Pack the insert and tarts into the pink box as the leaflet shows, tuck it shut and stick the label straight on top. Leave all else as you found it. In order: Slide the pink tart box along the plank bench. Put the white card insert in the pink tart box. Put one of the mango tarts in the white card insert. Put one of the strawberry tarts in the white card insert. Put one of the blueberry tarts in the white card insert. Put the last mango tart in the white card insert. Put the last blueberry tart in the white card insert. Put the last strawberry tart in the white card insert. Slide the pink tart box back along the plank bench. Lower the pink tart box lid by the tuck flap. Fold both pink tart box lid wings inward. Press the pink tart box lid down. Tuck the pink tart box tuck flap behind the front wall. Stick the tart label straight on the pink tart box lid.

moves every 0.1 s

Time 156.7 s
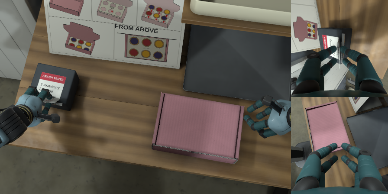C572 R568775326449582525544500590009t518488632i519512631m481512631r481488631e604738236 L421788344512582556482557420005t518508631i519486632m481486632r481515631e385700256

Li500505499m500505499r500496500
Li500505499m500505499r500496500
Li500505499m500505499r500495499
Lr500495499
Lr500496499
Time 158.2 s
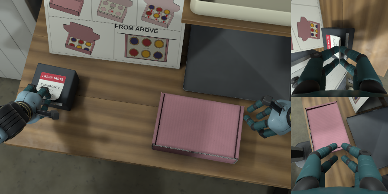C572 R568775326449582525544500590009t518488632i519512631m481512631r481488631e604738236 L422783346512582556482557420000t519507630i519494630m481493631r481507630e385698256

L504466514t500496498
L505465513
L512465506501501500500
L522467497502501499500
L538477490504500499500
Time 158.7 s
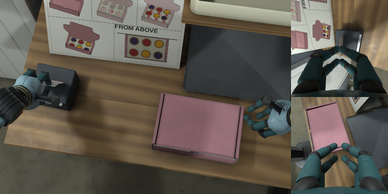C572 R568776326449582525544500590009t518488632i519512631m481512631r481488631e604738236 L426768350513581557481558421000t519506630i519494630m481494630r481506629e384695256

L551488487505499499500
L560496486505499499500
L563499485506500499500e510524518
L563500485506500499500e513526521
L562500485506500499500
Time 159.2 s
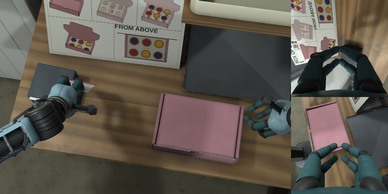C572 R568776326449582525544500590009t518488632i519512631m481512631r481488631e604738236 L451765344513577563483564425000t519506630i519494630m481494630r481506629e387703261

L562501484505500498500
L563501484505500498500
L563500484506500499500
L563500485506499499500
L562500485506499499500e543538525
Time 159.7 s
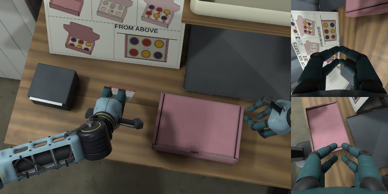C572 R568776326449582525544500590009t518488632i519512631m481512631r481488631e604738236 L479766337514571569485571431000t519506630i519494630m481494630r481506629e400720272

L562500484506499499500e547535523
L562500484506500499500e551532521
L562501484505500499500e554530517
L562501484505500498500e557526514
L562500484505500498500e559522511
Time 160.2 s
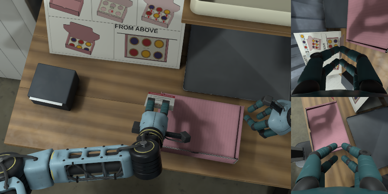C572 R568776326449582525544500590009t518488632i519512631m481512631r481488631e604738236 L507766330514565575487576437000t519506630i519494630m481494630r481506629e423734280

L561500484506500498500e559518507
L559501484506500499500e558514504
L547506485e547510500
L532511486503500499500
L516510489
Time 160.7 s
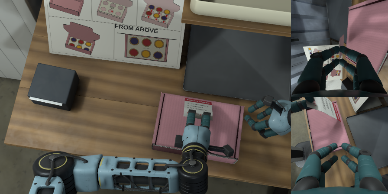C572 R568776326449582525544500590009t518488632i519512631m481512631r481488631e604738236 L530768324514559579488581442000t519506630i519494630m481494630r481506629e446740281

L505506494
hold
L499501499
hold
hold
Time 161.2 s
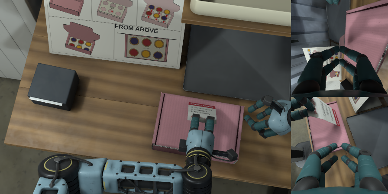C572 R568776326449582525544500590009t518488632i519512631m481512631r481488631e604738236 L532770322515558580489581443000t519506630i519494630m481494630r481506629e447741280

hold
hold
hold
L498499499
hold
L498500499
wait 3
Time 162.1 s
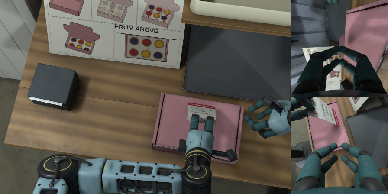C572 R568776326449582525544500590009t518488632i519512631m481512631r481488631e604738236 L532770322515558580489581443000t519506630i519494630m481494630r481506629e447741280

L499507500
R498500499 L499515499
R493501502 L498522494499500500500
R484503505 L497524488
R470506509 L496526484498500501500
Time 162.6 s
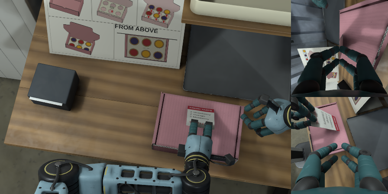C572 R565776328448582525544500590009t518488632i519512631m481512631r481488631e602738237 L531778320515559579489581442000t519506630i519494630m481494630r481506629e446743278

R458510513 L495527483497500501500e499506493
R448512517 L496526487495500501500
R443514519 L497522492495500500500
R443515518 L499514496
R448517515 L499507497
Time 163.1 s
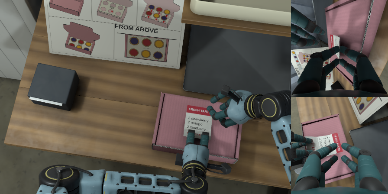C572 R542783336448582524544501590008t518488632i519512631m481512631r481488631e590740247 L530788316514564576488577438000t519506630i519494630m481494630r481506629e446746275

R459518510
R470520504
R483518501 L500499499
R492515499
R498509499
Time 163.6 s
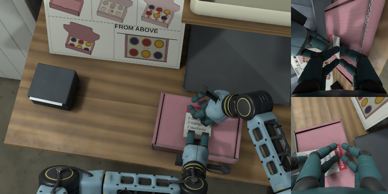C572 R532790338448582525544500590008t518488632i519512631m481513631r481489631e581740251 L530788316514564576488577437000t519506630i519494630m481494630r481506629e446746275

Rr500499500
Rm500499500
hold
hold
Rm500499500r500498501
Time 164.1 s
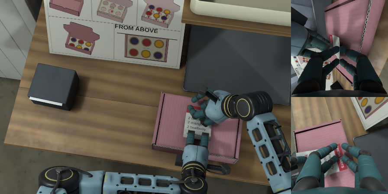C572 R532790338449582525544500590008t518488632i519512631m481513631r481489630e580740251 L530788316514564576488577437000t519506630i519494630m481494630r481506629e446746275

hold
hold
Rr500498502 L501500500
hold
hold
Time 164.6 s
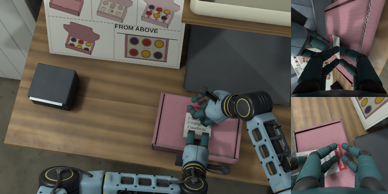C572 R532790338449582525544500590008t518488632i519512631m481513631r481489631e580740251 L530788316514564576488577437000t519506630i519494630m481494630r481506629e446746275

hold
Lt500515501i500494499m500494499r500508500
Rm500498501 Lt500513500r500506499
Rr500497502 Lt500512499i500494499m500494499r500506499
Rm500498500 Lt500514499i500493501m500492501r500507499
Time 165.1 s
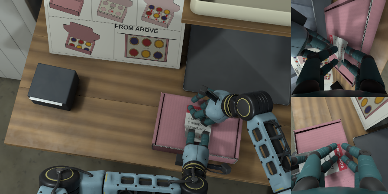C572 R532790339449582525544500590008t518488632i519512631m481512631r481488631e580740251 L530788316514564576488577437014t519519630i519488629m481488629r481513629e446746275

Lt501513500i500496501m500495501r500509500
Lt501509502m500498501r500511502
hold
hold
hold
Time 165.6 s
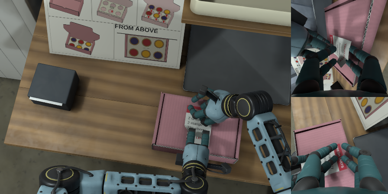C572 R532790339449582525544500590008t518488632i519512631m481512631r481488631e580740251 L530788316514563576488577438028t519529632i519485630m481485631r481524631e446746275

Lt500501501r500491500
Lt501502501
Lt501502501
Lt501501501
Lt501502501r500499500
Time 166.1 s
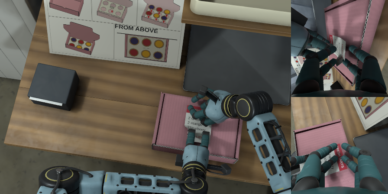C572 R532790338449582525544499590008t518488632i519512631m481512631r481489631e580740251 L530788316514564576488577437028t520530633i519485630m481485631r481515630e446746275

Lr500501500
Rr500497502 L500500500498500501500t500502501
L500501498495500501500
Rr500496501 L500502496490500502500r501501500
Rm500499499 L499502494485500503500r501501500
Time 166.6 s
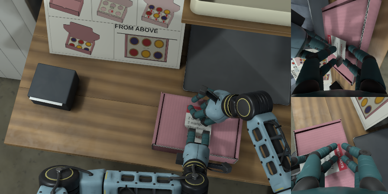C572 R532790339449582525544500590008t518488632i519512631m481512631r481488631e580740251 L530788315513570571487572432027t520528634i519485630m481485631r481515631e447746275

Rm500499499 L499502492481500503500
L498502491480500504500t500505501r501503501
L498502491483500503500r501503501
Rr500500502 L498502492487500502500r501504501
Rm500500501 L499501494492500502500r501504500
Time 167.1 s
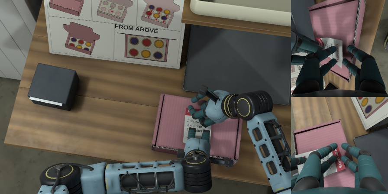C572 R532790338449582524544501590008t518488632i519512631m481511630r481484631e580740251 L530790313510585552484553417025t520526634i519485630m481485631r481514631e448745276

Rm500501501r500502502 L499500495t501505500r500500499
Rr500503501
hold
Rr500502500 Lr500499500
Lt500506501
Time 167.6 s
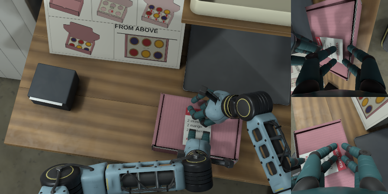C572 R532790338449582525544501590008t518488632i519512631m481512631r481487632e580740251 L530789311509586550483551415025t521526633i519485630m481485631r481515630e449745276

Rr500502500 L499502499498499500500e500497503
L499502497495499501500e502498502
Rm500501500r500503500 L499502495494499501500
L499501494493499501500
Rr500503499 L499502495495499501500
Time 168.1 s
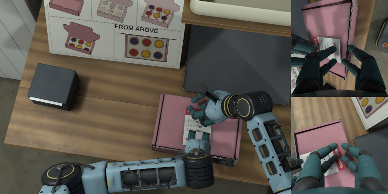C572 R532790338449582525544501590008t518488632i519512631m481512631r481487632e580740251 L530790310508590544484544412028t521530634i519485630m481485631r481514630e449744277

Rr500503499 L499501498m500499500
Rr500503499 Li500499501
hold
Rr500504500 Li500499501m500499501
hold
Li500499500
Rr500505500
Rr500505499 L499501501
Rm500500501
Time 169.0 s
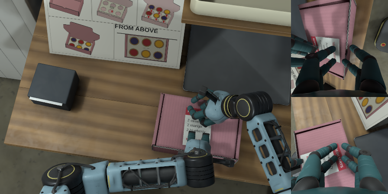C572 R532790338449582525544500590008t518488632i519512631m481512631r481487632e580740251 L529790309507590543484543411032t521532634i519483631m481484632r481514630e450744277

hold
hold
hold
R502498499500499500500t500494500i500506500m500507501r500499499 L500499501503500500500t498488497i500501500m500501499r500501500
R506492498501497501500m500509501r500497499 L501498501506500499500t498484495i500507498m500507497r500495498
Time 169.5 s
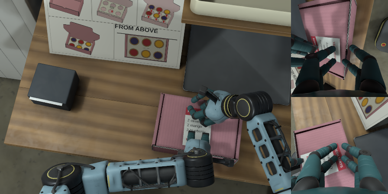C572 R532790338449582525544500590011t518486632i519513631m481512631r481488631e580740251 L529790310507590543484544412030t520529634i519483631m481484631r481514630e450745277

R520488497501494502500m500510501r500496499 L501496502511499498500t498488498i500500501m500499500r500503501
R534489495502491504500m500504500r500495500 L501493502515499498500t499493498i500506498m500505498r500496499
R546493493502490505500m500500499 L501485503515499498500t500499500i500496501m500496501r500504501
R550497494502489505500m500498499 L502479508512500498500
R544501495501490504500 L505484525509500498500t500501501i500496501e503491510
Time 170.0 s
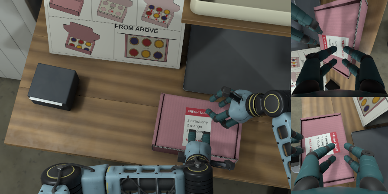C572 R547786336442579520532500595020t518482632i519518631m481519631r481483631e588738249 L530785312509580559487560421016t519517630i519485631m481485630r481515630e448745277

R534506497501492503500 L507494543506500499500e508488513
R521510498 L507502555505500499500e512487514
R511512499500498501500 L507505556505500499500
L505509544
R500504497 L503513529
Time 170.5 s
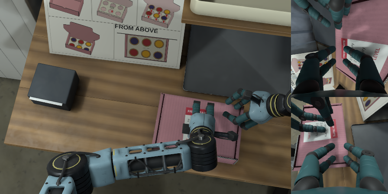C572 R556790336437576516525500597020t518482632i519518631m481518631r481482631e589736251 L534785334510575566488566426018t519517631i519483631m481483631r481517631e453740281

L501517515
L501517507501501499500
L500512502
hold
Rm500498501 L499503499
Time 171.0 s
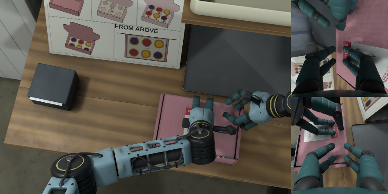C572 R556790335438576516524499597020t518482632i519518631m481519631r481482631e589736250 L534791338511574566488567427016t519515631i519483631m481483631r481516630e455740281

hold
Lt500503500r500502501
Rm500498500 L499502499t500504501
Rm500498500 L499502493r500504502
L498502486t500505501
Rm500498500 L497502479t500505502r500505502
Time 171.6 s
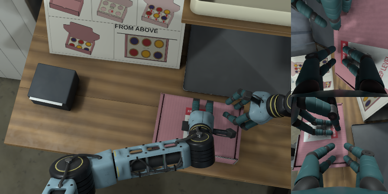C572 R556790336438576516525499597020t518482632i519518631m481518631r481482631e589736251 L534791335511574567488568427016t519515630i519483631m481483631r481515631e454741280

L496502475t500506502
L496503474r500506502e493505496
L495503474
L495503473t500506501r500506501
L495503473
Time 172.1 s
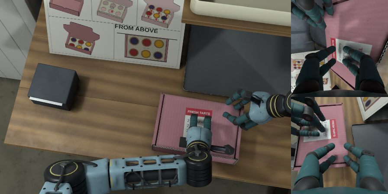C572 R556790335438576516525499597020t518482632i519518631m481518631r481482631e589736250 L532791324512574567488568427017t519516631i519483631m481483631r481516631e450744278

L496503475
L497503478r500506501
L498503485t500506502
Lr500507502
Rm500498499
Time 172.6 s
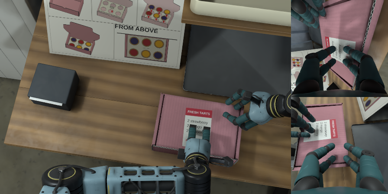C572 R556790335438576516525499597020t518482632i519518631m481518631r481482631e589736251 L531791317511574567488568427017t519516631i519483631m481483631r481516631e449746276

hold
hold
R500495498t500489499i500511499m500511500r500488500 L499498498t500520501i500487500m500488500r500520501
R500486497499501500500t500488499i500512499m500515500r500487500 L499492498t500524500i500486500m500486500r500525500
R504474492499503499500i500510500m500514500 L499484498500500501500t500525500r500525499
R509466484499504498500m500506500r500495500 L499478497t500520500r500521499
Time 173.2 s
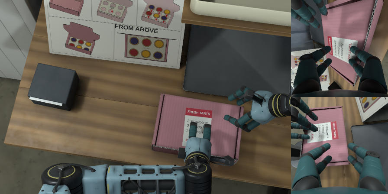C572 R557784334439577517527500596042t518470631i519529631m481531631r481471631e592737249 L531787317511574566487567427050t519537631i519471631m481471631r481537631e448745276

R516463474499507497500e531503473 L499470495503500500500t500513499e500493507
R519463467499508496500 L499464493505500499500t500497500r500495500e500493508
R521466464498509496500i500501500m500499500 L498464491506499499500t500489500r500489500e500494507
R520469466498508497500 L498468492506499500500t500488500r500488500
R516476473498506498500 L498474494505499500500t500492500r500493500
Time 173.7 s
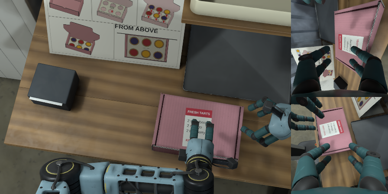C572 R566769320446581523539499592044t518470631i519530631m481531631r481470631e605738234 L531772314512569572488573432048t519533631i519470631m481469631r481533631e448743279

R511483481498504498500 L498481496504500500500
R506490489 L499489498
R502494494499501500500 L499494499
hold
hold
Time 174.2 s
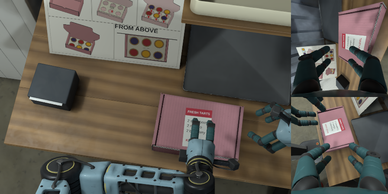C572 R569766317448582524541500591045t518470631i519530631m481531631r481470631e609737229 L531768314512567573488574434045t519531631i519470631m481469631r481531631e449742279

hold
hold
hold
R498499500 L498500498
R497499500 L498499498
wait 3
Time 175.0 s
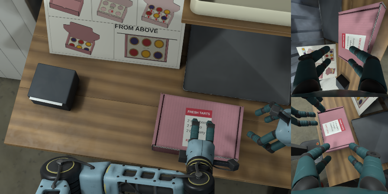C572 R568766317448582524541500591045t518470631i519530631m481531631r481470631e609737230 L530768314512567573488574434045t519531631i519470631m481469631r481531631e448742279

hold
hold
hold
hold
hold
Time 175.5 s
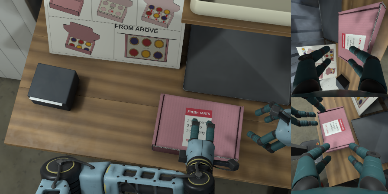C572 R568765317448582524541500591045t518470631i519530631m481531631r481470631e609737230 L530768314512567573488574434045t519531631i519470631m481469631r481531631e448742279

hold
hold
hold
hold
hold
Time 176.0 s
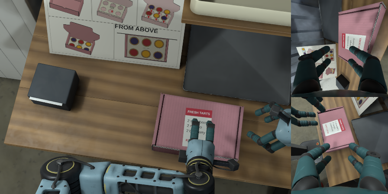C572 R568765317448582524541500591045t518470631i519530631m481531631r481470631e609737230 L530768314512567573488574434045t519531631i519470631m481469631r481531631e448742279

done
